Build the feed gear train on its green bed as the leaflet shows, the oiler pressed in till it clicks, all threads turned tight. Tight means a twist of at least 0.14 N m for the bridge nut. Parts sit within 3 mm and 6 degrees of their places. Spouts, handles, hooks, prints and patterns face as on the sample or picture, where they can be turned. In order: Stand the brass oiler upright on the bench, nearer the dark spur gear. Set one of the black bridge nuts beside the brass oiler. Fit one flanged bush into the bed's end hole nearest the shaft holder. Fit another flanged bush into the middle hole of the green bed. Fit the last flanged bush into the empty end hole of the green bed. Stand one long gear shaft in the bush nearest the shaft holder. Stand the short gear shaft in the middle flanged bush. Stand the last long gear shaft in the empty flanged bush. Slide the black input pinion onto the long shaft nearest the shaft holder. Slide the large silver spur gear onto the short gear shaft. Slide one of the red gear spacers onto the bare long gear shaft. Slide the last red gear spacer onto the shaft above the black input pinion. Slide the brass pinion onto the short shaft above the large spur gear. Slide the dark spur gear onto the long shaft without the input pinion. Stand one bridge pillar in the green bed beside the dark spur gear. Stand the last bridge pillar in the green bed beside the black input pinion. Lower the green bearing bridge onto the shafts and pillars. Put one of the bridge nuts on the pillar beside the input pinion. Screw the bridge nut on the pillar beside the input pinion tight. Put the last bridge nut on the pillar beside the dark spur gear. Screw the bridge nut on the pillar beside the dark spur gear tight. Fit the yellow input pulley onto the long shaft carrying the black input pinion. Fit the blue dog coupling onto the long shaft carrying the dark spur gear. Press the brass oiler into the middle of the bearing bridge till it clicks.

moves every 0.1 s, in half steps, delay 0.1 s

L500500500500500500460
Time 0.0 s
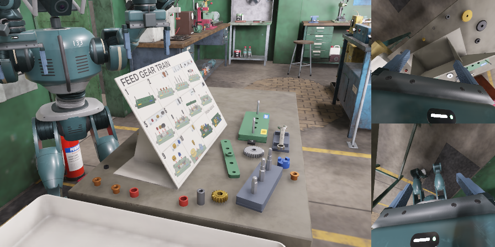C523 R373554473500600500410500457110e300511462 L469540478500600499590500544110e476498551

L499508497498496499460
L495520496494492498460
L493540491492486494460
L488562486490482493460e521522502
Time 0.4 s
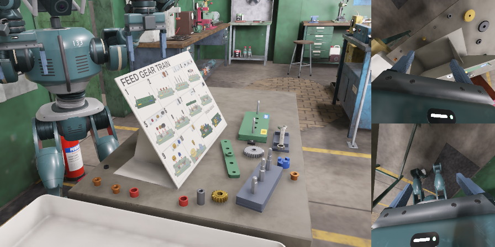C523 R373554473500600500410500457110e300511462 L469545477502600496587500549081e477499552

L484582480488478493460
L483594478486476492460
L482598477487474490465e514528482
L482598477486472487500
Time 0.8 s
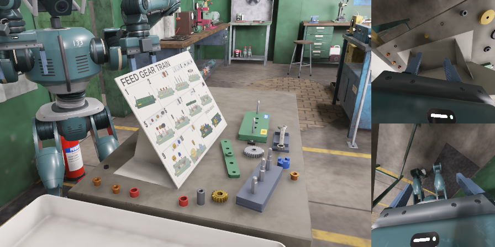C523 R373554473500600500410500457110e300511462 L465563472510599488578500563045e481504550

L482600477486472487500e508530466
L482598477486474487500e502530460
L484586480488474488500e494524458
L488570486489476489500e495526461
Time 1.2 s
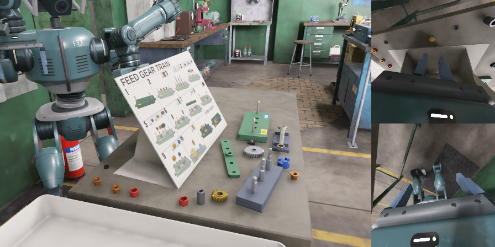C523 R373554473500600500410500457110e300510462 L462582468520596482566500575028e482509544

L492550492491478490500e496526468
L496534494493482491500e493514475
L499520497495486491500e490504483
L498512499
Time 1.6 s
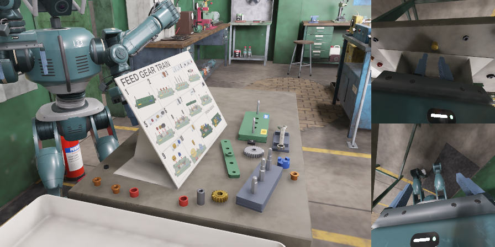C523 R373554473500600500410500457110e300511462 L461592466531593481553500585028e479513536

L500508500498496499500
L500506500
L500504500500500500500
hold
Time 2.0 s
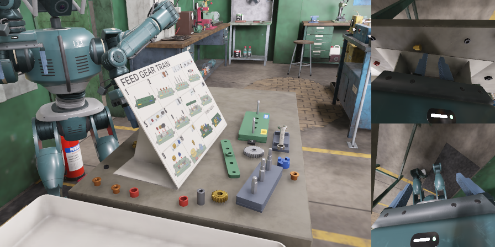C523 R373554473500600500410500457110e300511462 L460593466532593480551501586028e479514536

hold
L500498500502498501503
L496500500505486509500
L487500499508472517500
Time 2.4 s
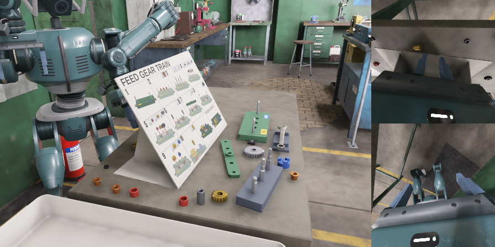C523 R373554473500600500410500457110e300511462 L460593466531594483548500588031e479514535

L477502499509458525500
L466502499510448533500
L458504497508442538500
L450506494506436542500
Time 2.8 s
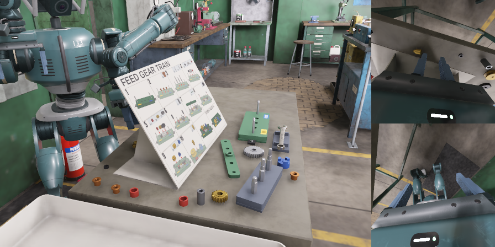C523 R373554473500600500410500457110e300511462 L453594465512599497514501599031e479518531

L450506494500430546500e517520507
L458506491492426549500e527520522
L472506488484424548500
L485508485480424548500
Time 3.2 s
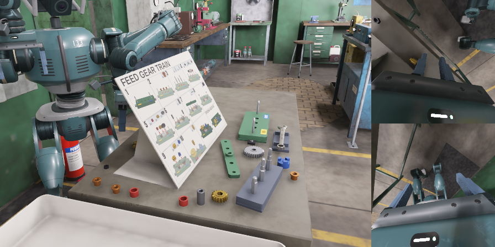C523 R373554473500600500410500457110e300511462 L445595464480597491462501592031e484523536

L502506481473424543500
L520504478468426539500
L536504476465430531500
L545506476465434526500e529524560
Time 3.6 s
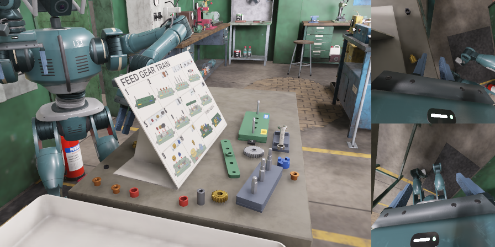C523 R373554473500600500410500457110e300511462 L448596459468584455420501559031e493528550

L540506478468444519500e521524544
L534510482473456512500e514522528
L526512485476462510500e515540521
L523516488478466506500e518566523
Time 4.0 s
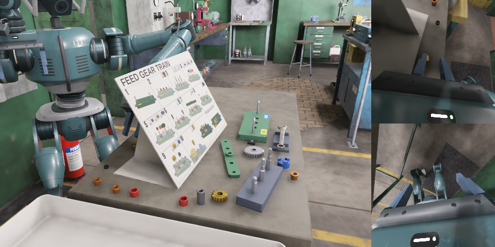C523 R373554473500600500410500457110e300510462 L455598455479569430404500529031e497534557

L517518490481470505500e514572517
L511518494488482502500e506544507
L503518497
L501512498
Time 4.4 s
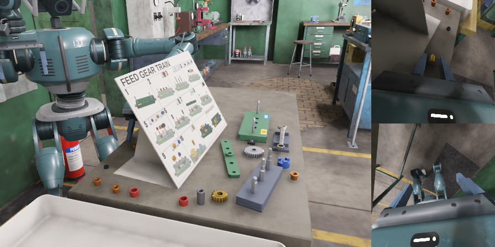C523 R373554473500600500410500457110e300511462 L458602454488562422401500515031e499544559

L500506500
hold
hold
L500500500500500500469
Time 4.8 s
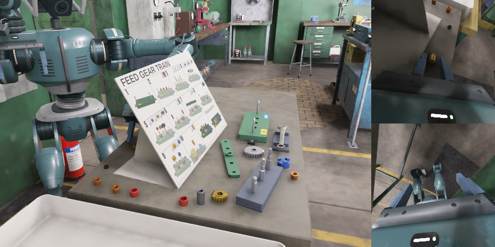C523 R373554473500600500410500457110e300511462 L458603454488562422401500515031e499545559

hold
hold
hold
hold
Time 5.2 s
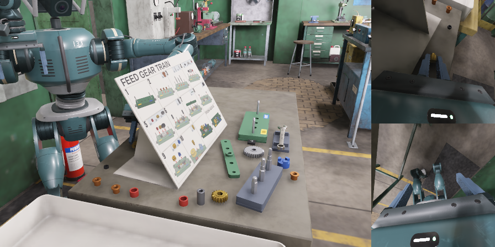C523 R373554473500600500410500457110e300511462 L458603454488562422401500515016e499545559

L500492500
L500482500502500501500
L504468510512502498500
L511456526524504495500
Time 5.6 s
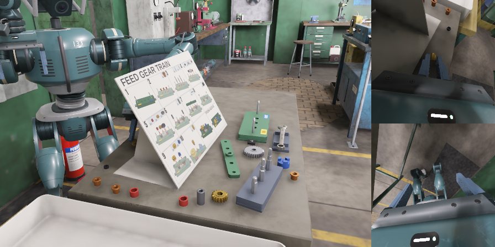C523 R373554473500600500410500457110e300511462 L458600455488564424401500516016e498541559

L521452552535506493500
L527462579543508492500
L532474598550508491500
L532482605557510489500
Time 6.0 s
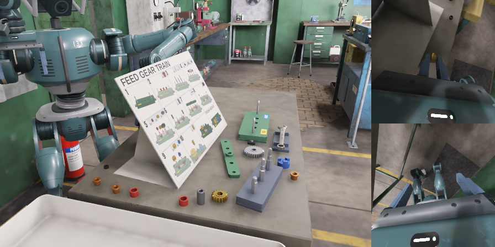C523 R373554473500600500410500457110e300511462 L464591470489584446402501520016e497529567

L533486607562512487500e494468515
L533488607563512484500
L535492606564512482500e494482493
L535496606564512482500e497494488
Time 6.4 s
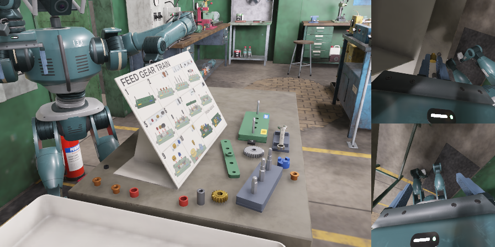C523 R373554473500600500410500457110e300510462 L470589492496599487404500529016e496524569

L538496605562510481500
L538498605559510479500
L535500597554510480500
L531502585550508480500
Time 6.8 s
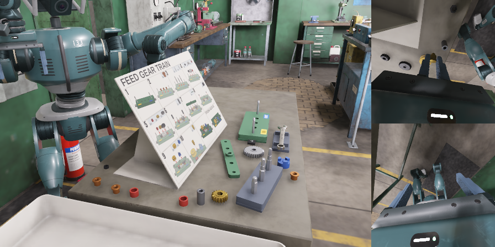C523 R373554473500600500410500457110e300510462 L478588513510595528407499536016e496523568

L524502562543508481500
L516502539535506484500
L507500518522504490500
hold
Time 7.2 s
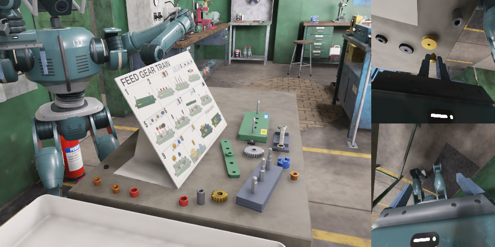C523 R373554473500600500410500457110e300510462 L481588522522584550409500540016e494522562

hold
hold
B498502500
B493508500
B487515500
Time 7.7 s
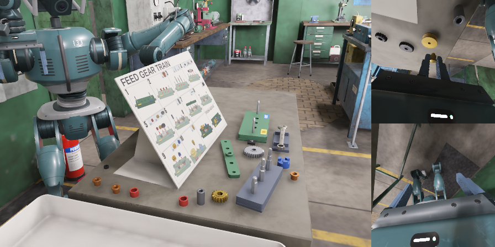C523 R373554474500600500410500457110e300510463 L481588523522583550409500541016e495521564

B481522500
B477528500
B473532500
B471534500
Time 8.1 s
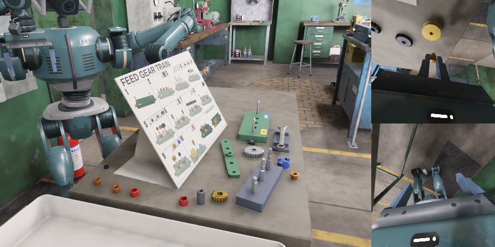C523 R378554486500600500410500457110e306510476 L487588535522584550409500540016e501522577

B470534500
L499500502 B471534500
B473531500
B476527500
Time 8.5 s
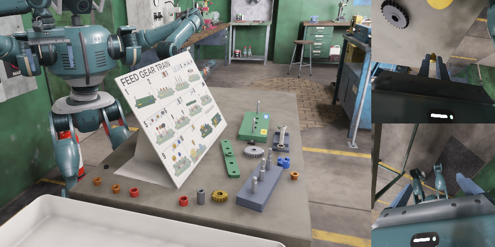C523 R386554503500600500410500457110e313510493 L494588553522584550409500541016e508522594

B481522500
B487516500
B493508500
hold
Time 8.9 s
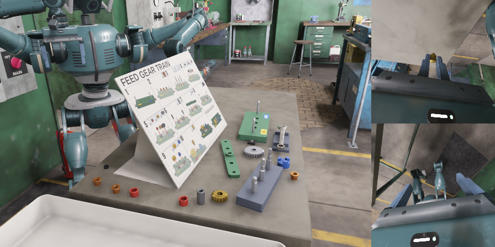C523 R390554514500600499410499457110e317510502 L499588563522584550409500540016e512522603

hold
hold
hold
hold
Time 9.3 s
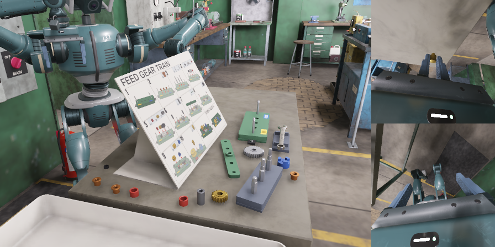C523 R390554513500600500410500457110e317510502 L499588563522584550409500540016e512522603

hold
L512502498500492500500
L526504496500486500500
L545510491500478500500
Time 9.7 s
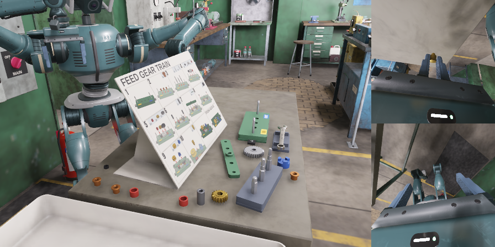C523 R390554514500600500410500457110e317510502 L501589563519584551407500536016e512522603

L565512486500474500500
L581516482501470498500
L593518481501470498500
L594520479501470498500
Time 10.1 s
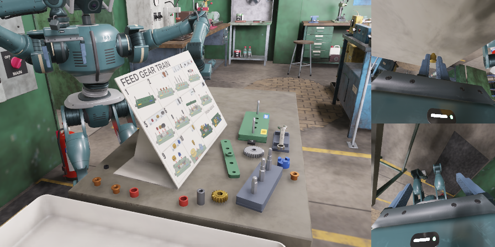C523 R390554514500600500410500457110e317510502 L517592559508583555401499515016e513526601

L589522479498470499500
L574526484498472499500
L555528489498476499500
L532524492499484497500
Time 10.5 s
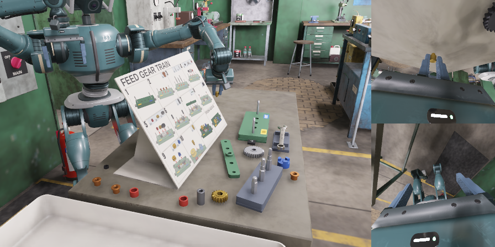C523 R390554514500600500410500457110e317510502 L533597556496583555400499494016e513531595

L513518495501490498500
L503512497500494500500
L500508500
hold
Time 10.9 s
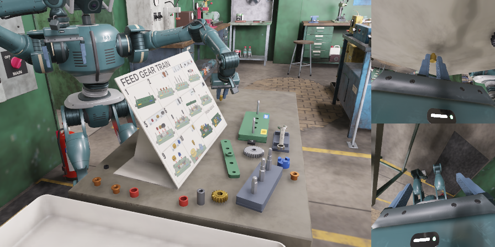C523 R390554514500600500410500457110e317510502 L535600555494583555401500489016e513533593

hold
hold
L500502500
L500506500
L500510500
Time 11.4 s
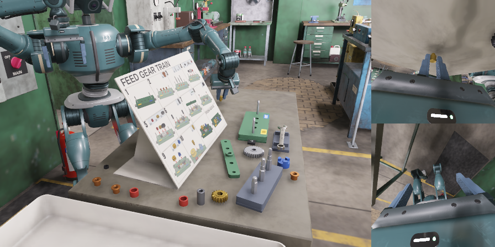C523 R390554514500600500410500457110e317510502 L535601555494584555401500489016e513534593

L500512500
L500512500
L500512500
L500500500
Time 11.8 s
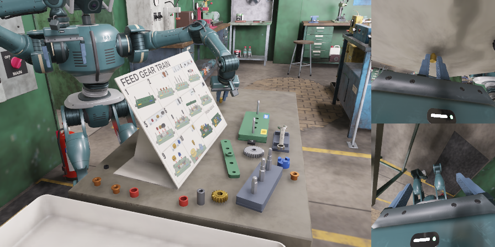C523 R390554514500600500410500457110e317510502 L535602555494583555401500489016e513535592

hold
L500500500
hold
hold
hold
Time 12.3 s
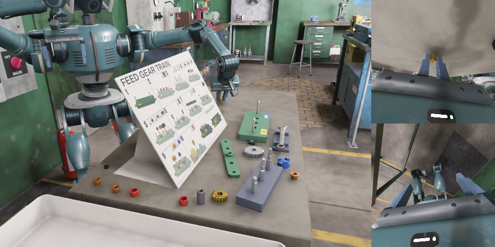C523 R390554514500600500410500457110e317510502 L535602555494584555401500489016e513534592

L500500500500500500510
hold
hold
hold
hold
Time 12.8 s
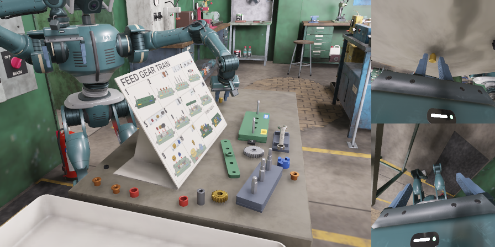C523 R390554514500600500410500457110e317510502 L535602555494584555401500489026e513534592

hold
L501498498
L501486498
L498472499
L488458497498504499500
L474452495494508498500
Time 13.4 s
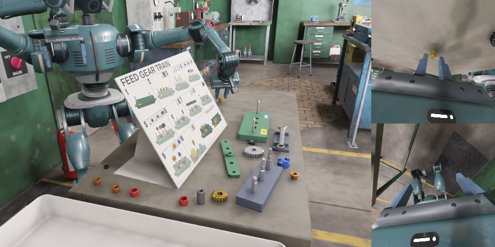C523 R390554514500600500410500457110e317510502 L534597555494584554400500490026e513532594

L445458487492512499500
L415470481489514500500
L395486477488516502500
L389496475487518501500e495480502
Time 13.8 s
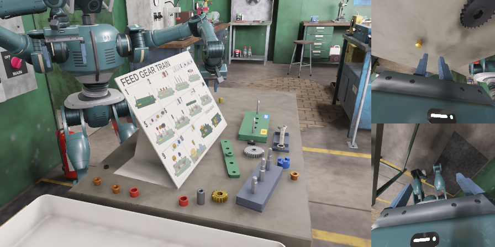C523 R390554514500600500410500457110e317510502 L518590552500588548400500500026e513527598

L390502468487520501500e490480487
L393502461484522502500e487482475
L401504447483524504500e482486460
L410502431482524506500
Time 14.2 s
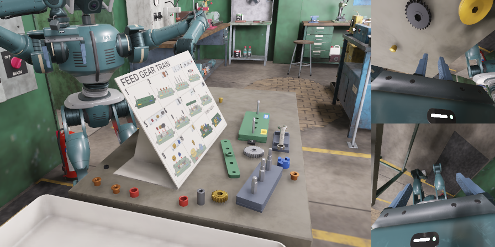C523 R390554514500600500410500457110e317511502 L496591543507592537401501517026e510523594

L423504415482524506500
L436504405482526506500
L445504400482526506500
L450502398482526507500
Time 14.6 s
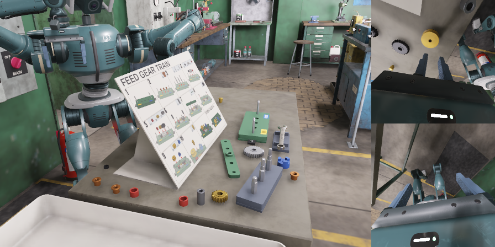C523 R390554514500600500410500457110e317511502 L481591525509597524406500535026e504523579

L451502396483524508500e458506434
L451504396483524508500e454506435
L451506396483524508500
L454510398485522509500
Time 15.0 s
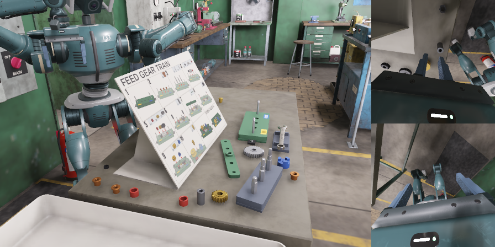C523 R390554514500600500410500457110e317510502 L470592503507599512414500551026e494525565

L460520411488520508500
L467528429488518508500
L480532455489516506500
L492530477491514507500
